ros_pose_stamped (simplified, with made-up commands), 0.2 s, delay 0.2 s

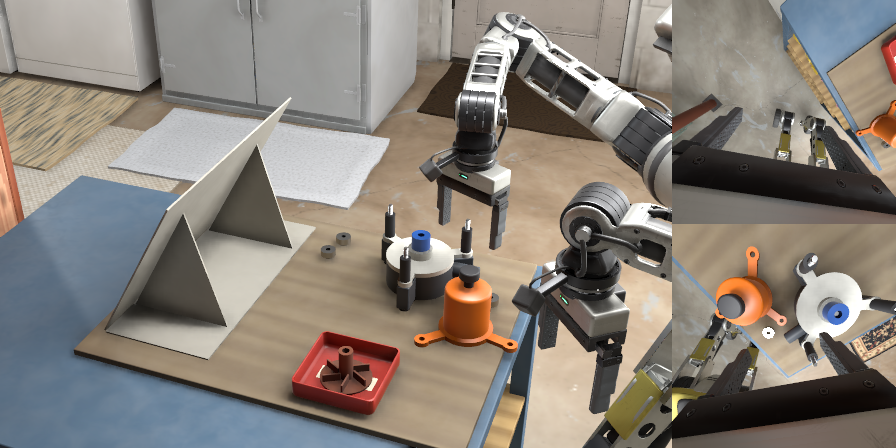R 358 -229 152, 0 0 -100, 44 -90 0, 95. L 434 213 233, 0 0 -100, 0 -100 0, 110. Base. Camera 949 946 963, -25 -81 -52, -95 30 -1
right_pose: {position: {x: 0.3580, y: -0.2292, z: 0.1523}, orientation: {x: 0.974, y: 0.227, z: -0.002, w: 0.001}}
right_gripper: {position: 0.0949}
left_pose: {position: {x: 0.4337, y: 0.2128, z: 0.2329}, orientation: {x: -1.000, y: 0.000, z: 0.000, w: 0.000}}
left_gripper: {position: 0.1100}
base: {forward: 0.0000, left: 0.0000, turn_left: 0.000}

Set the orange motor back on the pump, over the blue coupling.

right_pose: {position: {x: 0.3867, y: -0.1617, z: 0.1705}, orientation: {x: 0.979, y: 0.206, z: -0.001, w: -0.001}}
left_pose: {position: {x: 0.4336, y: 0.2125, z: 0.2331}, orientation: {x: -1.000, y: 0.000, z: 0.000, w: 0.000}}
